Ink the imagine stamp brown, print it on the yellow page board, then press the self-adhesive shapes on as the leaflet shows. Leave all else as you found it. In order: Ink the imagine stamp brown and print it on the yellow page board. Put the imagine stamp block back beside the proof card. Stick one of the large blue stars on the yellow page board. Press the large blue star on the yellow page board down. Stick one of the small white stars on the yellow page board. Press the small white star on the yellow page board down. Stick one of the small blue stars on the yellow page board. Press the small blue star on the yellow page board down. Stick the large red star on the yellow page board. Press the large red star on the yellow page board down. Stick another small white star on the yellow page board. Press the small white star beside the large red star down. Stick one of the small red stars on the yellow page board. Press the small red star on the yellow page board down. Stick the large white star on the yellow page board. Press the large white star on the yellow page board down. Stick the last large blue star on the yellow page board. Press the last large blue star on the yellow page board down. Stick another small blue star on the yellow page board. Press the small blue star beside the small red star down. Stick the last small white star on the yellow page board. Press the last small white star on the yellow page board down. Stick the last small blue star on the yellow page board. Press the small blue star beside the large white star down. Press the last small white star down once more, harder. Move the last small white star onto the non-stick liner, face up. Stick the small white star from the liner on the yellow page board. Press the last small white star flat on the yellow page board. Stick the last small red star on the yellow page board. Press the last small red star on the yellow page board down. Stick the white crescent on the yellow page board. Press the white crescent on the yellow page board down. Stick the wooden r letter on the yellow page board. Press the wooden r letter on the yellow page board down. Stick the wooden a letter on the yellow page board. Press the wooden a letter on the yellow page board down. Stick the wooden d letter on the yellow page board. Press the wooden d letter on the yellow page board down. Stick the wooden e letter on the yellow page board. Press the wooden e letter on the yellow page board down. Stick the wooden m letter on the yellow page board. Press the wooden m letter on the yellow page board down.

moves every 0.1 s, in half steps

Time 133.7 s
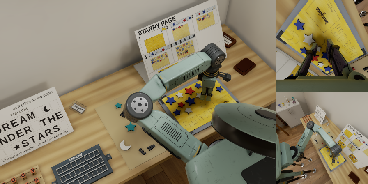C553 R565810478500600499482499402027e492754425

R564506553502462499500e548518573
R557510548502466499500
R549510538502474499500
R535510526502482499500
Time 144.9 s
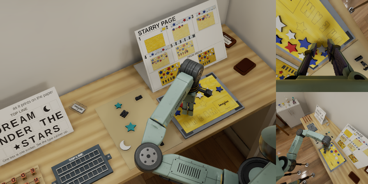C553 R542811459504600499472500404032e499774384

R454470474496470486500
R451474471497468482500
R453478470499470481500
R455480471499470481500
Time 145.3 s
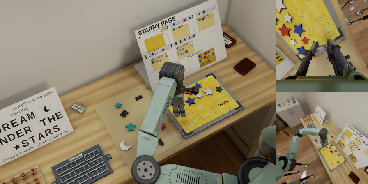C553 R531805453517599500495501400032e496775373

R460482471499470481500
R460486471500470480500
R460488471502470480500
R460490471504470479500
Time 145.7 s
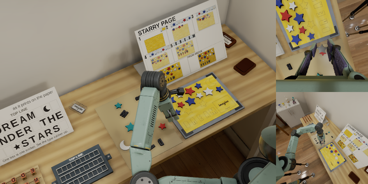C553 R522802447532595506518500402032e495779362

R462490472504472479500
R462490472505472481500
R462492472505472481500
R463494470507472482500
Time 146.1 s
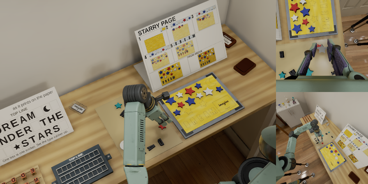C553 R514800441543588518539500408032e495785350

R465494469509472481500
R466496471511472480500
R466496471512470482500
R466498471512472482500
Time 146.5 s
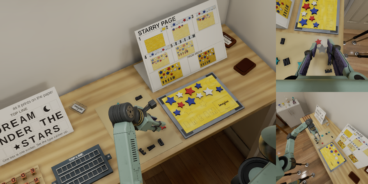C553 R506799434549579536559500419032e497792337

R468498470513472484500
R469500472515472483500
R471500471515472485500
R470502469515472485500
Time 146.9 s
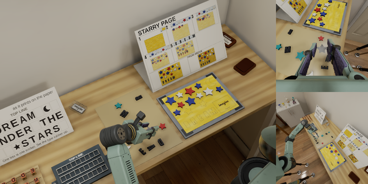C553 R500799428549568555575500433032e502802326

R471502471518472486500
R471504471518472486500
R473504472519472488500
R475506471520472490500
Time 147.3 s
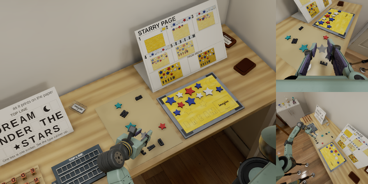C553 R493800422541554573587500451032e511813315

R475508471520472490500
R476508473520474491500
R478510473520474491500
R478514473520472491500
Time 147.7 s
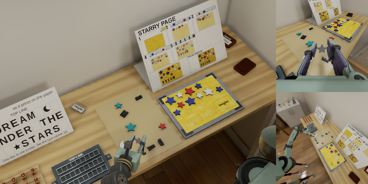C553 R488802415527539588595500470032e522826309

R478514474521472493500
R480516474522472495500
R480518474523472497500
R483522475523472499500
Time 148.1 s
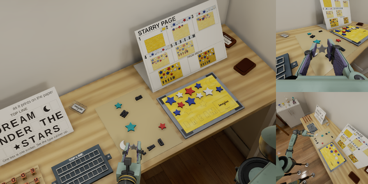C553 R484805410509523597600500491032e536842307

R486528478522474500500
R491530480520476500500
R495530483518478501500
R498528486513484501500
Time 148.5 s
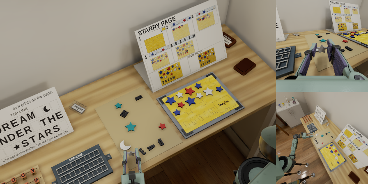C553 R482812405491508599600500509032e553858314

R501524491509490501500e545540540
R501514497e522524527
R502506499500498500500e506508510
R500500500
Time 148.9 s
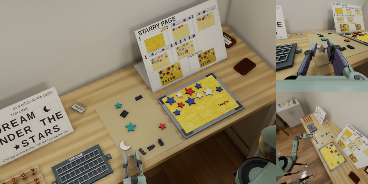C553 R482814405487505599599500513032e560864320

hold
hold
hold
R500506500
R500514500
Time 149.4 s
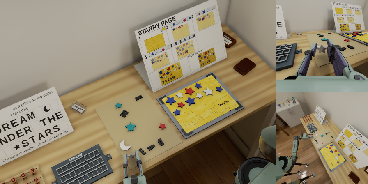C553 R482815405487505599599500513032e560864319

R500514500
R500512500
R500508500
R500506500
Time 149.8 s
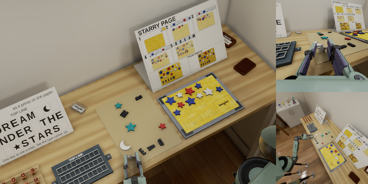C553 R482817405487505599599500513032e561865321

hold
hold
R500502500
R501502497
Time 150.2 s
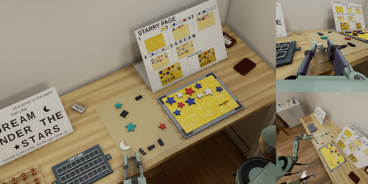C553 R482818405487505599599500513032e562865321

R500502496
R500502494
R501502491
R501502491
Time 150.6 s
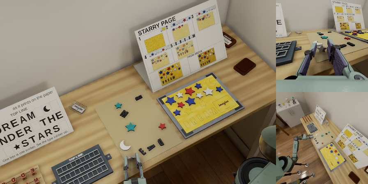C553 R482818404487505599599500513032e562865321

R501502493
R501502493
R500502496
hold
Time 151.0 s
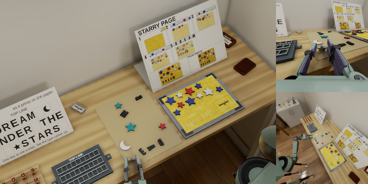C553 R482818402487505599599500513032e563865321

hold
R500502500500500500509
hold
R500500500
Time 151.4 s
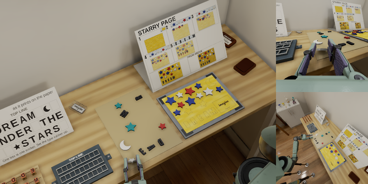C553 R482818402487505599599500513035e563865321

hold
R500494500
R500488500
R500480500
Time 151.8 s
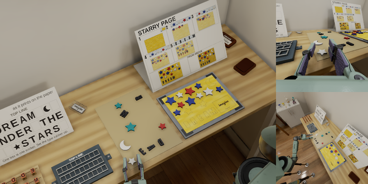C553 R482817402487505599599500513041e562865321

R500474500
R500472500496502500500
R500472500486508497500
R497474499477512497500
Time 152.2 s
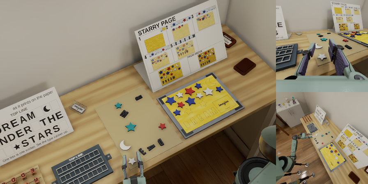C553 R482812402488508599599500512041e556859314

R497474499471516499500
R498476501470518500500
R498480501470518500500
R496482502470518500500
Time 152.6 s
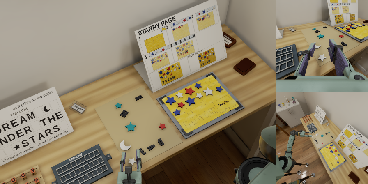C553 R482806402502532595600500497041e540841303

R496486502468518502500
R498490501469518504500
R498490501469518504500
R498492501469520504500
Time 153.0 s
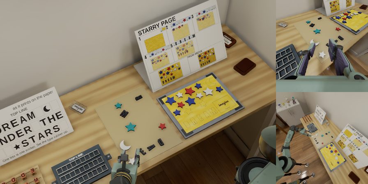C553 R481803402514554583599500483041e526822301

R499494503470520506500
R499496503469520509500
R499500503471518508500
R499500503472518510500
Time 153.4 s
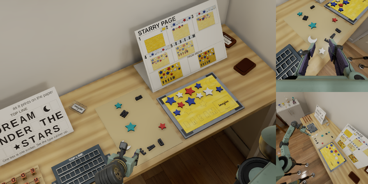C553 R481802403522572566595500469041e517807304

R499502503470520511500
R501504502471520512500
R502504504471518514500e476434521
R502506504471518514500e484422513
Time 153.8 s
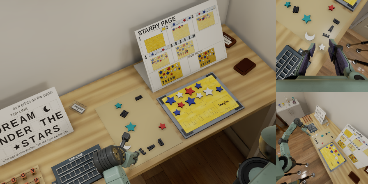C553 R481803403523586545589500455041e510794309

R502508504473520513500e484428520
R502510504474520515500e486438523
R502514504475520517500e491434521
R502518504475520519500e495438519
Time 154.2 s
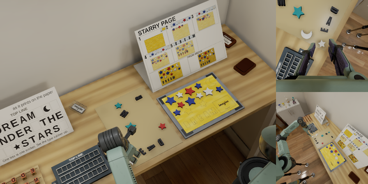C553 R481806404517596523581500442041e507778314

R502518504477520518500e497446519
R503520503479518517500e501444517
R503522501479516517500e501452517
R503520501485514515500e499472513
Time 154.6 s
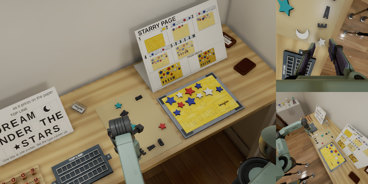C553 R482810405506600505572499431041e507767318

R501518502489510511500e498488510
R501512502494506507500e499492507
Re499500503
hold
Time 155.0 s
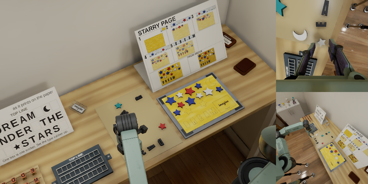C553 R482813405500600500569500427041e507765319

hold
R501512502
R502524506
R500530504
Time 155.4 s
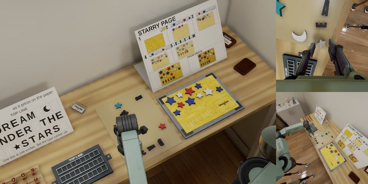C553 R482815406500600500569500427041e506767319

R499526503
R500516500
R500510500
hold
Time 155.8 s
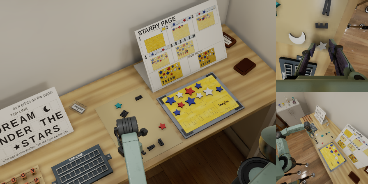C553 R482819406500600500569500427041e506769319

hold
hold
R500500500500500500485
hold
hold
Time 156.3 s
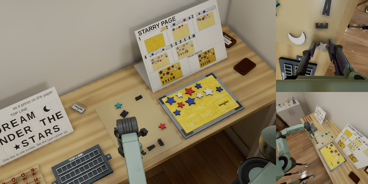C553 R482820406500600500569500427039e506769319

hold
hold
hold
R500494500500500500495
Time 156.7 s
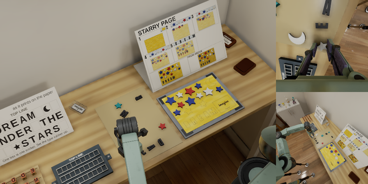C553 R482820406500600500569500427030e506769319

R502482499
R510472509500506500500
R525466524500518500500
R545466544498532501500
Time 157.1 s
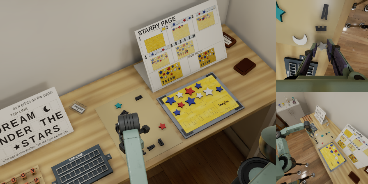C553 R485814408500600501564500423030e506766321

R562474559498542501500
R571482566500546500500
R575488570502550499500
R575492570502552499500
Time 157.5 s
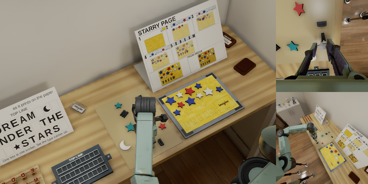C553 R500810422500600500534500406030e501764333

R575494570499550498500
R574496569499550498500
R575498570502550499500
R575500570502550499500
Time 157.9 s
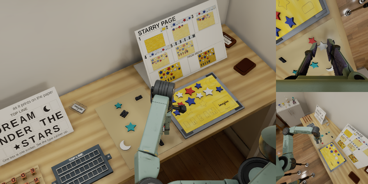C553 R516809437500600500496500400030e498763351

R574502569500550500500
R573504569500550500500
R575508570502552499500
R568512563502546499500
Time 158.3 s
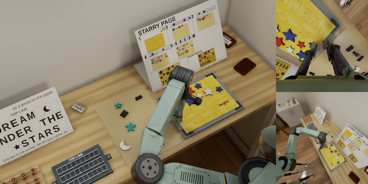C553 R533810453500600499458499409030e498764371

R557514554502540499500
R546516543502530499500
R529518529502520499500
R514514513500510500500
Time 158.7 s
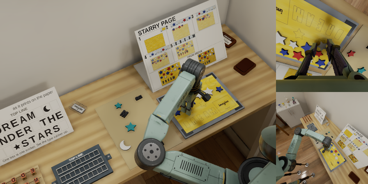C553 R543813462500600500438500422030e500766384

R504506505
hold
R500500500502500499500
hold
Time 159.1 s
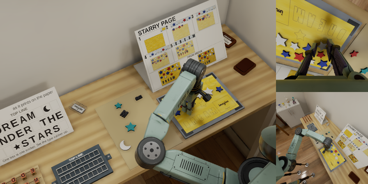C553 R544814463500600500437500423030e500766385

hold
R500506500
R500512500500502500500
R500514500
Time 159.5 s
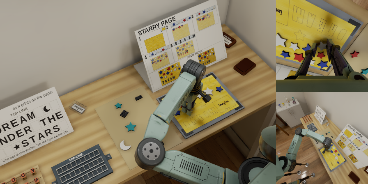C553 R544815463500600500436500423030e500767385

R500514500
R500512500
R500510500
hold
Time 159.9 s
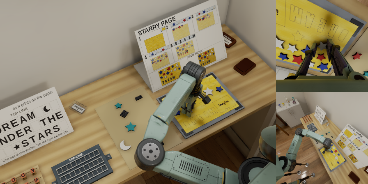C553 R544818463500600500436500423030e500768385

hold
R500502500498500501510
R500502500498500501509
hold
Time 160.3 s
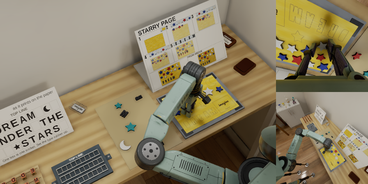C553 R544818463500600500436499423039e500768385

hold
R500494500
R500484500
R492480490496500502500
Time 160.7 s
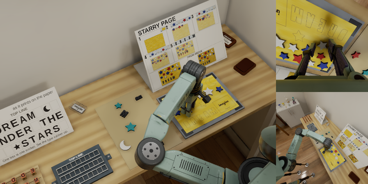C553 R544816463500600499436499423039e500767385

R474490474492500506500
R471502471490500508500
R485512485
R498512496
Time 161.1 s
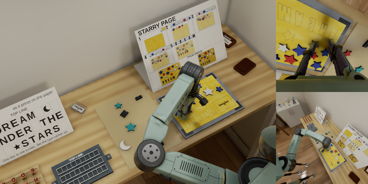C553 R539816458496600495436493423039e500765382

hold
hold
R500496500498500501497
R503488501500500500500
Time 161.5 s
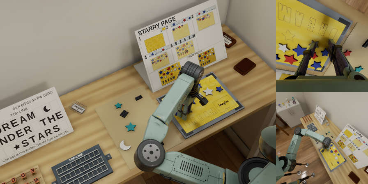C553 R539815458495600495436493423037e500765382

R512484512507500495500
R520486522511500491500
R520494522
R515500515
